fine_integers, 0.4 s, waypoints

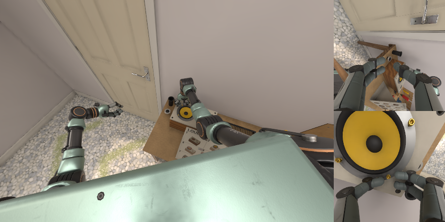R 577 -238 932, 0 0 -100, 19 98 0, 19, tips 0 -19 129, 12 18 131, -12 16 130. L 576 209 1031, 41 -68 -61, 32 -52 79, 17, tips 0 17 145, 12 -16 147, -12 -17 147. Base. Camera 120 -14 1670, 50 -11 -86, -21 -98 0
57681,-23789,93225,-3039,-31238,28,1857,0,-1897,12945,1151,1756,13055,-1152,1585,13021,57608,20904,103127,21601,6078,2905,1674,0,1734,14502,1151,-1648,14683,-1152,-1652,14683,0,0,0

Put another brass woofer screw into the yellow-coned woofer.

57546,-24002,95025,-3185,-31287,44,1677,0,-1771,12917,1152,1656,13030,-1151,1632,13017,57639,20896,103120,21605,6081,2904,1628,0,1751,14504,1151,-1637,14688,-1152,-1641,14688,-14,1,0
